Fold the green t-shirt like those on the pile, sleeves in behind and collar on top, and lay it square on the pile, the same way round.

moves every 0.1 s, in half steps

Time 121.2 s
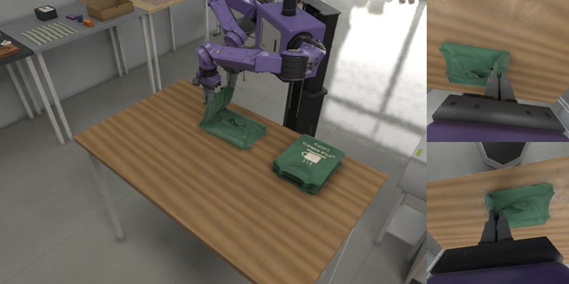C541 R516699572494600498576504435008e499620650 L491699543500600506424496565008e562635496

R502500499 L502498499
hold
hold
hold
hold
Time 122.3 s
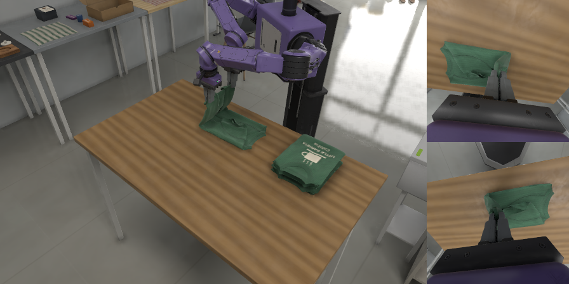C541 R516699571494600498576504435008e499619650 L492699542500600506424496565008e563635496

R495500508 L494500509500502500500 B500500511
R494500509500504500500 L492500513500504500500 B500500512
R493500512500504500500 L488500515 B500500514
R492500513500506500500 L486498519500504500500 B500500515
R489500517500506500500 L484498520500506500500 B500500517
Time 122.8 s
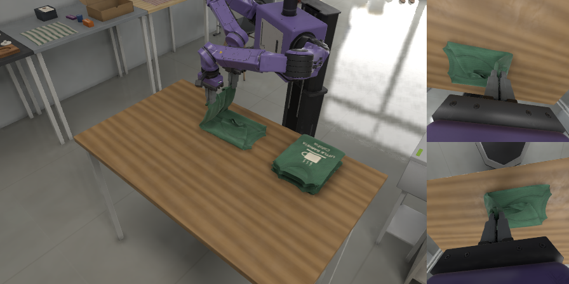C541 R517699570494600498577503437008e497619647 L493699540500600506423496563008e566634497

R488500518501508502500 L482500524500508500500 B500500518
R489500519501508502500 L480500525500508500500 B500500519
R487500520500508500500e491500520 L478500529500506500500 B500500520
R485500521500508500500 L476500530500508500500 B500500521
R482500524500508500500 L475500531500508500500 B500500522
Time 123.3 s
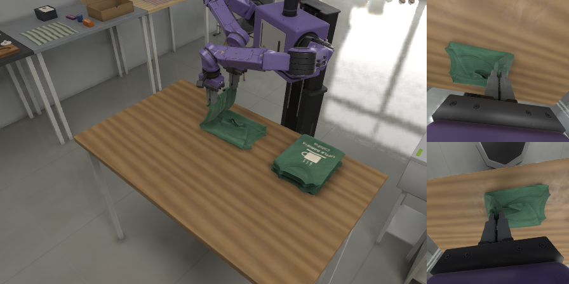C541 R518699569494600498578504437008e494618645 L494699539500600506422496562008e568633499

R483498525500508500500 L473500532501510502500 B500500523
R483498525500510500500 L473498532501510502500 B500500524
R483500525500510500500 L474500534500510500500 B500500524
R481500526500510500500 L472500535500510500500e464506521 B500500524
R480500527500510500500 L470500538500510500500e462508522 B500500524
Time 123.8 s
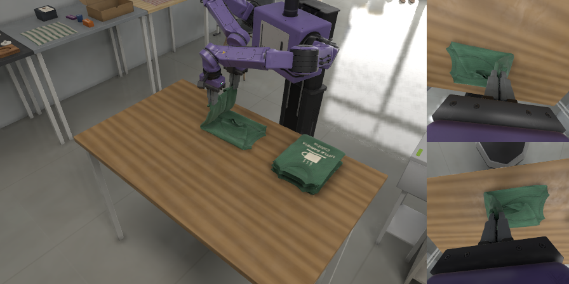C541 R518699568494600498579503438008e490616642 L495699538500600506422496562008e571633502

R480500527501512502500 L468498540500510500500 B500500524
R481500529503512501500e489498526 L469500537500510500500 B500500524
R481500529502510499500 L469500537501510502500 B500500524
R481500529500510500500 L471500536501510502500 B500500524
R481500526500510500500 L469500537500510500500 B500500523
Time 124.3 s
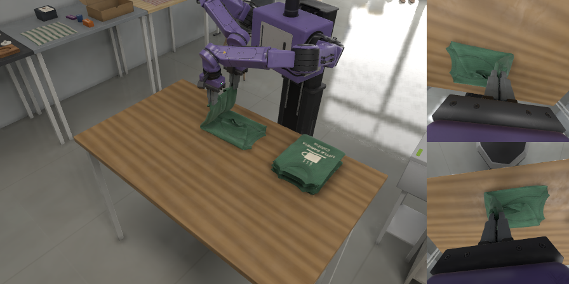C541 R518699568494600498579504438008e486615640 L495699538500600507421496562008e573634505

R482498528500510500500 L471500536500510500500 B500500523
R481498526500510500500 L471500536498510501500 B500500522
R481500526501510502500 L472500535499510503500e471506521 B500500521
R481500526501510502500 L472498535501510502500e468512521 B500500519
R483500525500510500500 L473498532500510500500 B500500518
